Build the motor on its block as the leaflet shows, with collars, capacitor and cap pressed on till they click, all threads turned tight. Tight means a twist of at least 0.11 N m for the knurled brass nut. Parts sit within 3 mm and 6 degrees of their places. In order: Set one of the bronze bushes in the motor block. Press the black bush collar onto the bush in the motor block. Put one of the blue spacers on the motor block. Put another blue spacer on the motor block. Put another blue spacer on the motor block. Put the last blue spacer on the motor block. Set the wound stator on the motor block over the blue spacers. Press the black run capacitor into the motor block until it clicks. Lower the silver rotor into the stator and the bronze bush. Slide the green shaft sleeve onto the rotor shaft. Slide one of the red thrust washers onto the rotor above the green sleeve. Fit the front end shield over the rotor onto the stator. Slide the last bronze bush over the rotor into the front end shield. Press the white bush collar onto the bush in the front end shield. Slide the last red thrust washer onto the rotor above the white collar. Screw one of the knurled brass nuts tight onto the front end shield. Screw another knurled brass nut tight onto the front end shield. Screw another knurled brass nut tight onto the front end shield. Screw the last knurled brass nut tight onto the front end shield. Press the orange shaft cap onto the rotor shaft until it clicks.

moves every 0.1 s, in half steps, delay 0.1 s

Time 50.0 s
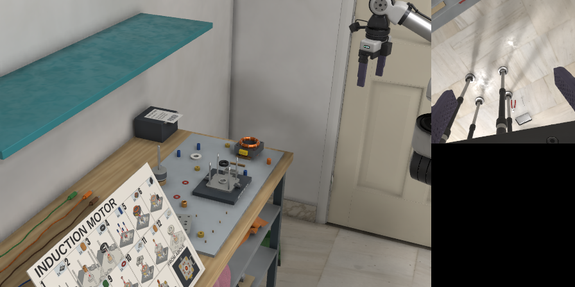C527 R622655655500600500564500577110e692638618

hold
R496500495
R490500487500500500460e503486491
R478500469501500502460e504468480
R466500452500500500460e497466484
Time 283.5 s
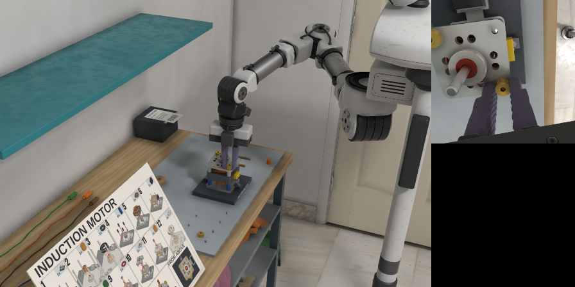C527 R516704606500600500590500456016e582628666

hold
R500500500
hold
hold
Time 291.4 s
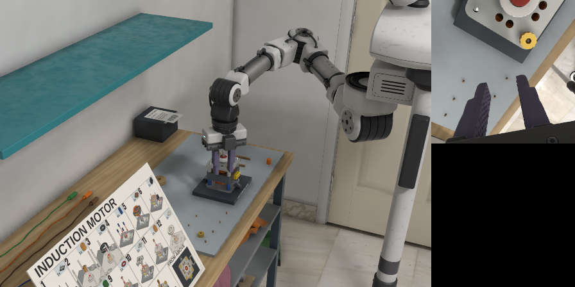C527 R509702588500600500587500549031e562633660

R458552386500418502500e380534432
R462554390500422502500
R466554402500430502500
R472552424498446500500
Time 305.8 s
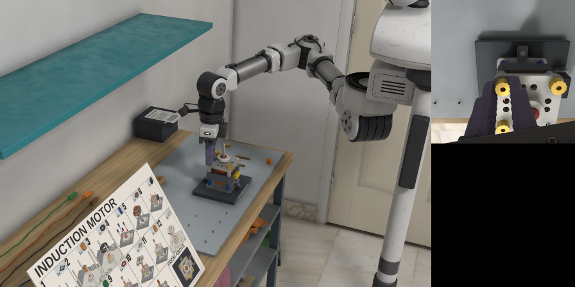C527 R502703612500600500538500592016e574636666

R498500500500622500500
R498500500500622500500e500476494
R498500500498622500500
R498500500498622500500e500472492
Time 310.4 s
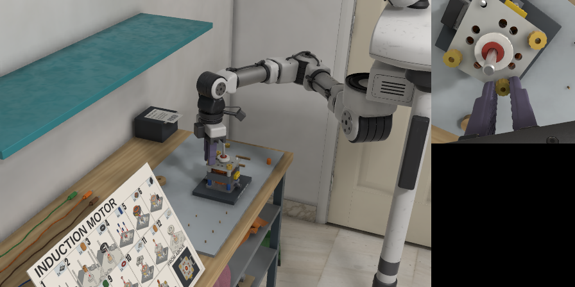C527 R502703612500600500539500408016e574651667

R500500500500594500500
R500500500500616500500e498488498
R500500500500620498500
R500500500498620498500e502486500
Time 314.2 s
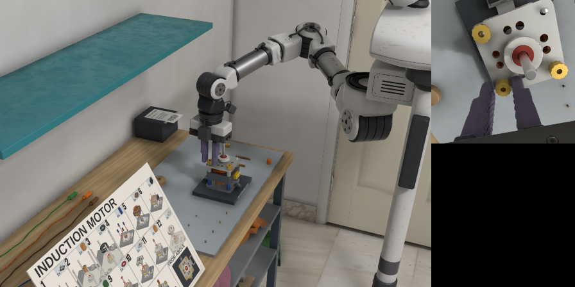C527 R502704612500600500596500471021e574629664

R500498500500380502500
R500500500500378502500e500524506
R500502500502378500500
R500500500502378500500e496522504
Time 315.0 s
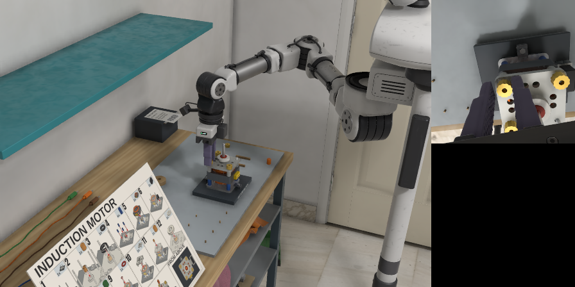C527 R502704612500600500509500600021e574639666

R500498500502378500500
R500500500500380500500e498516502
R500502500500380500500
R500500500500380502500e498514500
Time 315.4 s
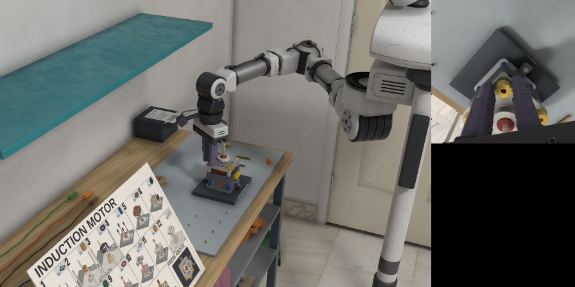C527 R502704612500600500421500562021e574643667

R500500500500378502500
R500500502502378502500e502512502
R500500500502380500500
R500500500502380500500e500510502
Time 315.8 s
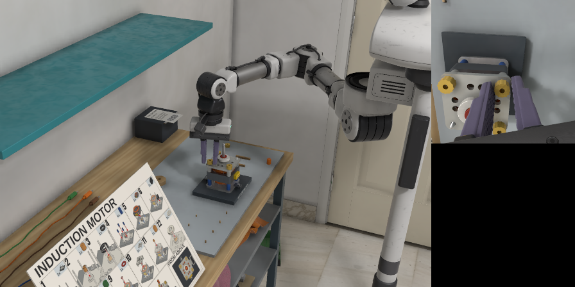C527 R502703612500600500401500489021e574646667

R500500500500380500500
R500500500500380500500e498508500
R500500500500378502500
R500500500500378502500e500510500
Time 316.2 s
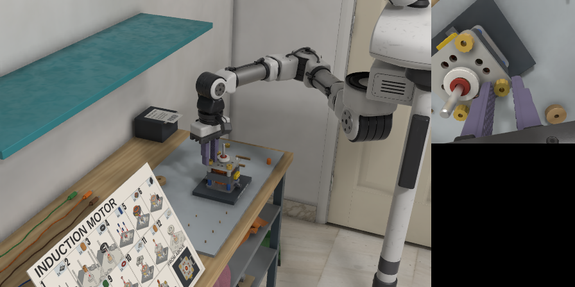C527 R502703612500600500446500416021e573648667

R500500500500380500500
R500500500502380500500e498504500
R500500500500386502488
R502500502500428502500
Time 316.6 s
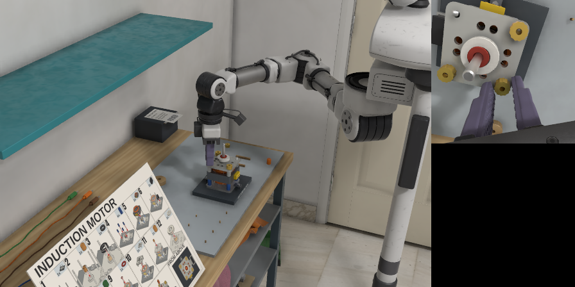C527 R502703612500600500536500407021e573650667

R502500502500474500500
R500500500
hold
R500500500500500500500
R500500500500508500500
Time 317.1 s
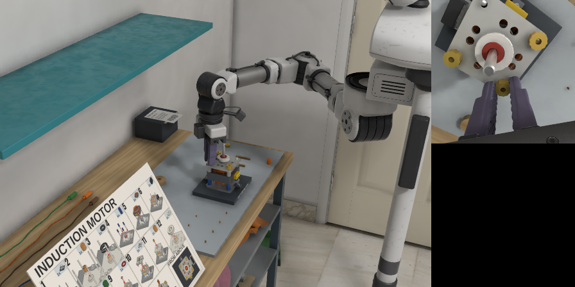C527 R502703612500600500540500408016e573651667

R500500500500550500500e498492498
R500500500500594500500
R500500500500616500500e498488498
R500500500500620500500
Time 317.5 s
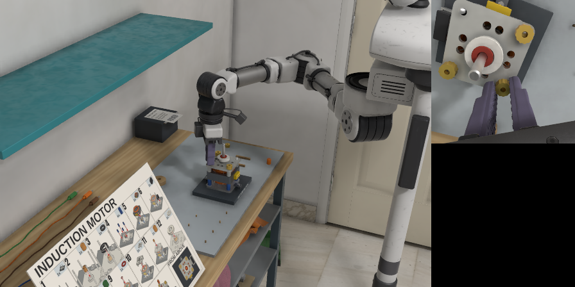C527 R502703612500600500495500400016e574650667

R500500500498620500500e500486498
R500500500498620498500
R500500500498620498500e502486500
R500500500500620500500
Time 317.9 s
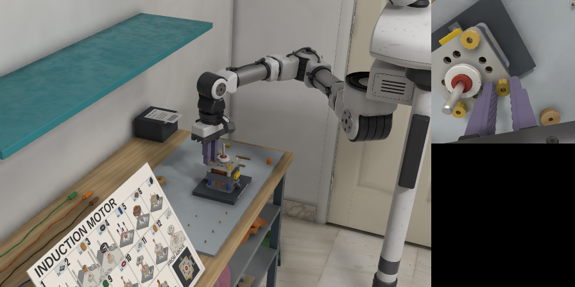C527 R502703612500600500420500440016e574647667

R500500500500622500500e500486498
R498500500500622498500
R498500500498620498500e500482498
R498500500498620500500
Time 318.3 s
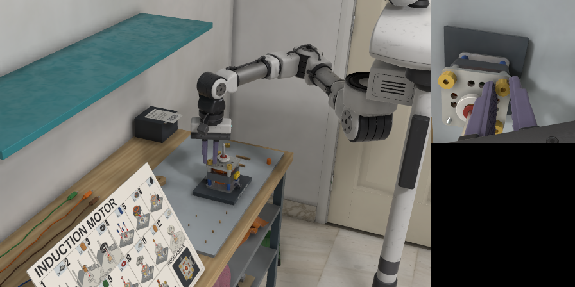C527 R502703612500600500403500524016e574644667

R500500500500622500500
R498500500500622500500e500484498
R498500498500620500500
R498500500500620500500e498480496
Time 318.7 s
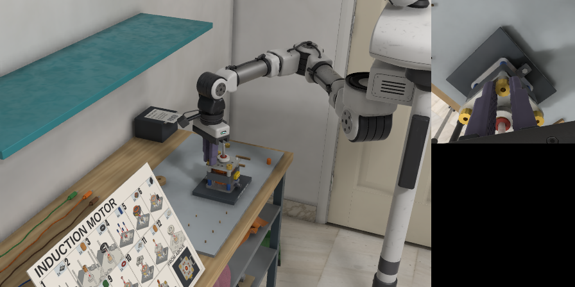C527 R502703612500600500468500595016e574641667

R498500500498620500500
R498500500498622500500e502478496
R498500500498622500500
R498500500500620500500e500478496
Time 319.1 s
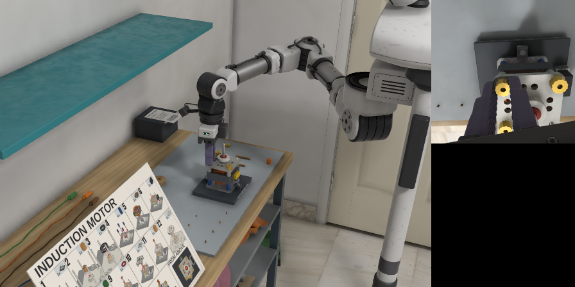C527 R502703612500600500543500590016e574637666

R500500500500620498500
R500500500498622500500e502474494
R500500500500622500500
R500500500500620500500e498476492
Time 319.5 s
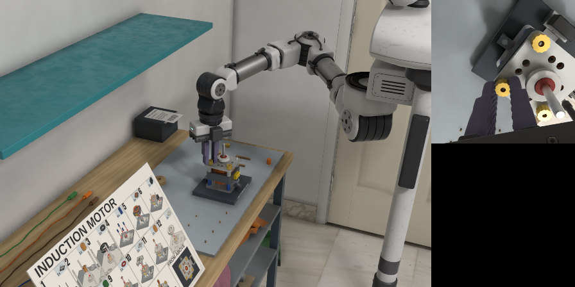C527 R502703612500600500597500523016e574632665

R500500500500620500500e500472492
R500500500498612500510
R500500500498572500505
R500500500500528500500
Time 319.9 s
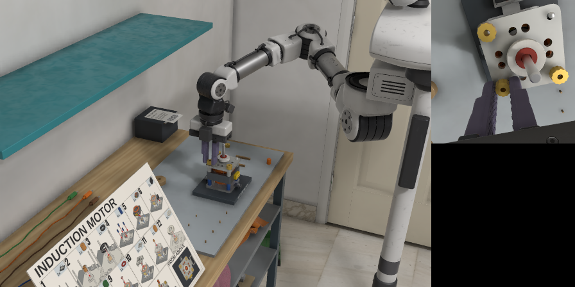C527 R502703612500600500584500445016e575628664

hold
hold
hold
hold
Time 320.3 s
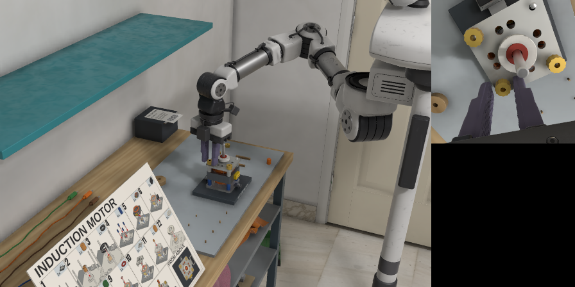C527 R502703612500600500581500441021e575627664

hold
R498500498500450500500e498508502
R498500498500402500500
R498500500500382500500e496526506
R500500500500380500500
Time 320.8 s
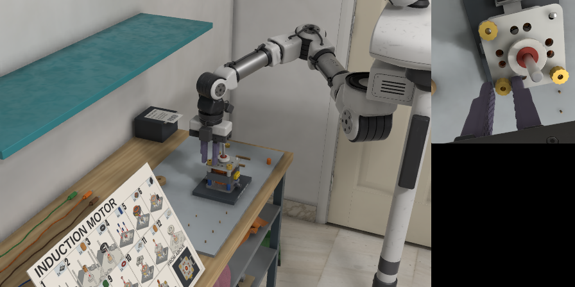C527 R502704612500600500598500482021e574631665

R500500500500378502500e502520506
R500502500500378500500
R500500500502380500500
R500500500502380502500e496522502
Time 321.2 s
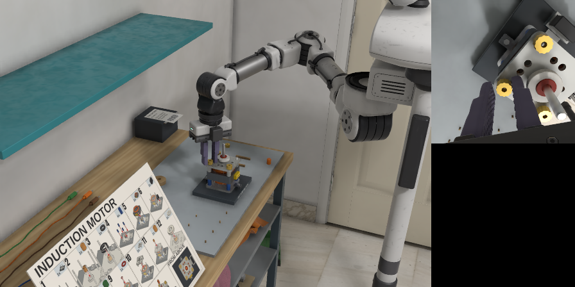C527 R502704612500600500568500573021e574636666

R500500500500378502500
R500500500500378500500e498516502
R500500500500380500500
R500500500502380500500e498514502
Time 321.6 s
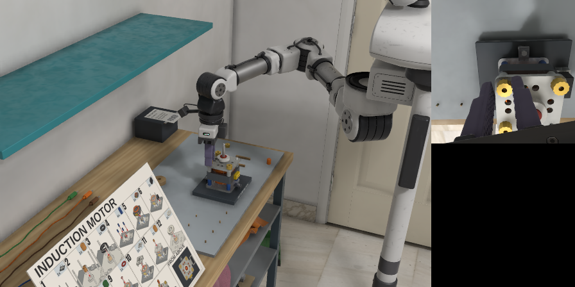C527 R502704612500600500497500600021e574640666

R500500500500380502500
R500500500500378502500e498514500
R500500500500378500500
R500500500502380500500e496510500
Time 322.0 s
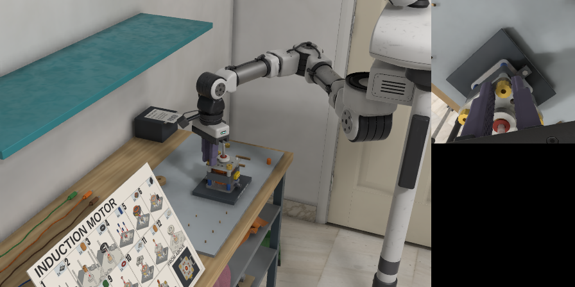C527 R502704612500600500421500561021e574644667

R500500500502380502500
R500500500500380502500e502512502
R500500500500380500500
R500500502502378500500e498508500
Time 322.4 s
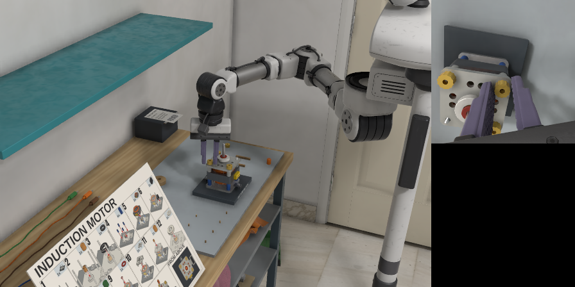C527 R502704612500600500402500478021e573647667

R500500500500378502500
R500500500500380502500e500510500
R500500500500380500500
R500500500502378500500e498504500
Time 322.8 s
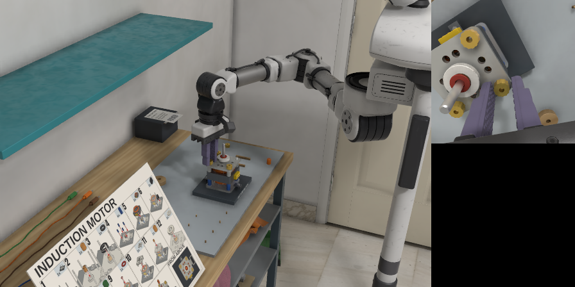C527 R502704612500600500455500411021e573649667

R500500500500378502500
R502500500500388502488e504508502
R502500502500430500500
R500500500500472500500
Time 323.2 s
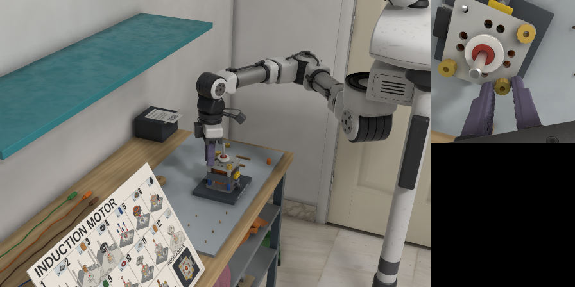C527 R502703612500600500535500406021e573651667

hold
R500500500
hold
R500500500500510500500
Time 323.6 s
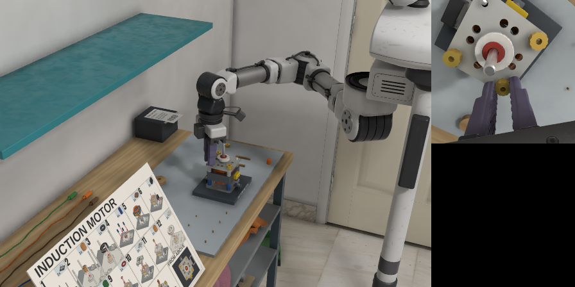C527 R502704612500600500541500409016e574651667

R500500500500550500500
R500500500500594500500e498490498
R500500500500616498500
R500500500500620498500e500488500
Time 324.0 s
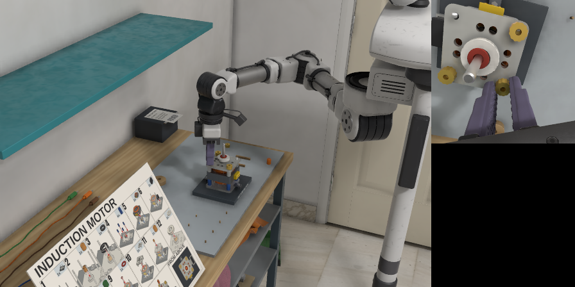C527 R502704612500600500485500401016e574650667

R500500500500620500500
R500500500500620500500e502488500
R500500498498620500500
R500500498498622500500e500486498
